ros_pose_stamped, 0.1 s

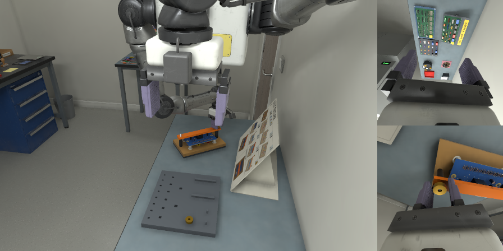R -236 38 106, 0 0 -100, 88 -48 0, 34. L 609 89 607, 0 0 -100, 0 100 0, 94. Base. Camera 948 179 779, -84 -21 -50, -24 97 0
right_pose: {position: {x: -0.2359, y: 0.0378, z: 0.1064}, orientation: {x: 0.861, y: 0.509, z: -0.003, w: 0.000}}
right_gripper: {position: 0.0343}
left_pose: {position: {x: 0.6089, y: 0.0895, z: 0.6066}, orientation: {x: -0.001, y: 1.000, z: 0.000, w: 0.000}}
left_gripper: {position: 0.0940}
base: {forward: 0.0000, left: 0.0000, turn_left: 0.000}

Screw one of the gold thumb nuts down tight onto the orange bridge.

right_pose: {position: {x: -0.2359, y: 0.0379, z: 0.1065}, orientation: {x: 0.861, y: 0.508, z: -0.003, w: 0.000}}
right_gripper: {position: 0.0180}
left_pose: {position: {x: 0.6088, y: 0.0895, z: 0.6064}, orientation: {x: 0.000, y: 1.000, z: 0.000, w: 0.000}}
